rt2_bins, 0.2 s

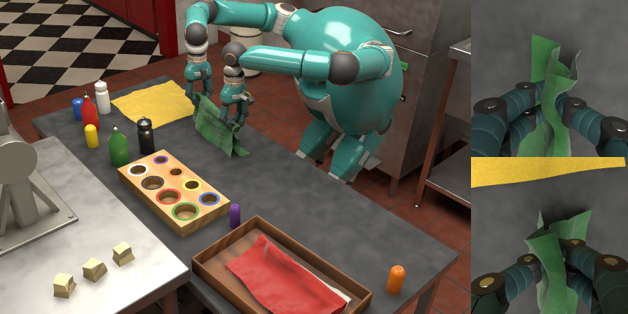R 575 -71 92, 0 0 -100, -100 4 0, 0, tips 0 -6 147, 12 5 147, -12 6 148. L 568 120 93, 1 -1 -100, 100 5 0, 0, tips 0 9 146, 12 -3 147, -12 -2 147. Base. Camera 1320 1210 902, -47 -67 -57, -82 57 0

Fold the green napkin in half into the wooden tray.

0 130 128 140 128 128 131 255 128 128 128 128 128 128 128 128 128 130 129 141 128 128 128 255 128 128 128 128 128 128 128 128 128 128 128 128
